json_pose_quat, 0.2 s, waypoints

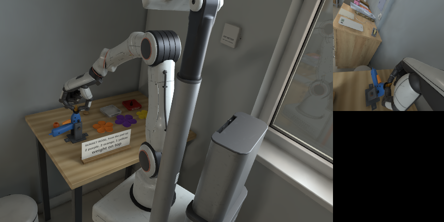R 582 -89 153, -1 1 -100, 84 55 -1, 4, tips 24 48 154, 25 85 156, 9 62 105, -14 57 94, -30 55 85. Base. Camera -293 641 859, 42 -75 -50, -81 -56 16
{"arm": {"position": [0.582, -0.089, 0.153], "rotation": [0.007, -0.477, -0.879, 0.000], "gripper": 0.004, "thumb": [0.024, 0.048, 0.154], "index": [0.025, 0.085, 0.156], "middle": [0.009, 0.062, 0.105], "ring": [-0.014, 0.057, 0.094], "little": [-0.030, 0.055, 0.085]}, "base": [0.000, 0.000, 0.000]}

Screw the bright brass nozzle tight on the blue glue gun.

{"arm": {"position": [0.582, -0.089, 0.152], "rotation": [0.007, -0.481, -0.877, 0.000], "gripper": 0.003, "thumb": [0.024, 0.045, 0.154], "index": [0.025, 0.081, 0.156], "little": [-0.029, 0.055, 0.085]}}
